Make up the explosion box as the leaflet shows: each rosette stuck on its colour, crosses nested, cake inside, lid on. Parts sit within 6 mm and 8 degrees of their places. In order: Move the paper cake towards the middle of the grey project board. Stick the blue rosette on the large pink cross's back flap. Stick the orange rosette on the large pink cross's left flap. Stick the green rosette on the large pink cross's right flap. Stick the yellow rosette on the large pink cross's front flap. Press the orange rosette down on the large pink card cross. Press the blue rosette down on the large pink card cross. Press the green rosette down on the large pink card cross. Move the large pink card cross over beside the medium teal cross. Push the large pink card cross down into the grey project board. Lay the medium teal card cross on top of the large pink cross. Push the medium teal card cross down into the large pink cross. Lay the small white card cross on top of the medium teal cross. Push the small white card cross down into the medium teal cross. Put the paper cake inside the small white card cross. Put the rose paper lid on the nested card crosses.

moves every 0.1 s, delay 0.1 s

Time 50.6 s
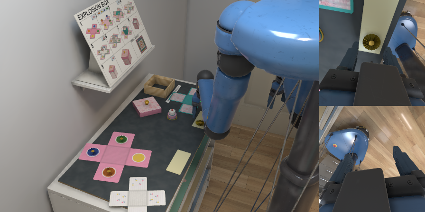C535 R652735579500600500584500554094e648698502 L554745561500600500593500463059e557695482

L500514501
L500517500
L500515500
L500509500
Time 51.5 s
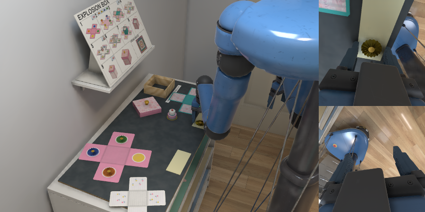C535 R652735579500600500584500554094e648698502 L554752561500600500593500463055e557695481

L500500500500500500497
hold
L500499500500500500497
hold
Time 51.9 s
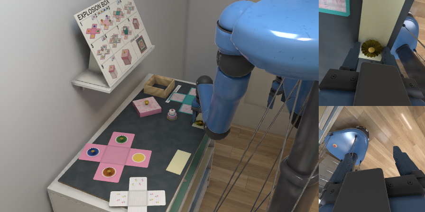C535 R652735579500600500584500554094e648698502 L554752561500600500593500463049e557695481

L500500500500500500497
hold
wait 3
L500496499
L499492499
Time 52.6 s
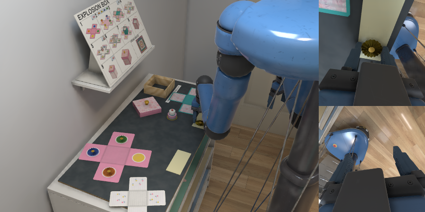C535 R652735579500600500584500554094e648698502 L554752561500600500593500463047e557695481

L495487496
L489485491500499500500
L479487482500498500500
L470492474500497500500
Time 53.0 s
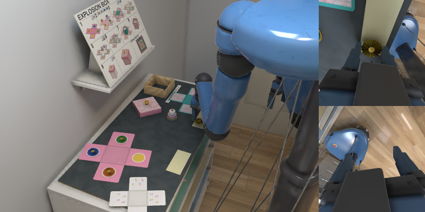C535 R652735579500600500584500554094e648698502 L550747559500600500593500463047e556696478

L464496469500496500500
L461499467500496500500
L460500467500497500500
L460501467500497500500
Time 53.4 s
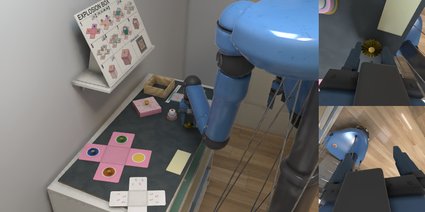C535 R652735579500600500584500554094e648698502 L534745545501600501595500469047e554698467

L460501467499496501500
L460500467499496501500
L460500467500497500500
L460501467500497500500
